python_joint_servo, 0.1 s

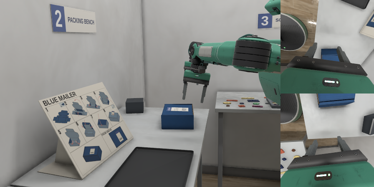R joints 79 70 -66 125 86 -98 -37, 488 -340 185, 17 -1 -99, 99 1 17, 70. L joints 103 41 -94 118 -89 86 -22, 522 140 184, 18 -2 -98, 97 -15 18, 70. Torso joints 515. Base. Camera 641 1388 449, 9 -98 -19, -100 -9 -4
right.servo_j([1.381, 1.215, -1.149, 2.177, 1.503, -1.715, -0.652])
right.gripper.move(0.070)
left.servo_j([1.792, 0.723, -1.645, 2.066, -1.561, 1.497, -0.382])
left.gripper.move(0.070)
torso.move(0.515)
base.move(0.000, 0.000, 0.000)

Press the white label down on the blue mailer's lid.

finish()
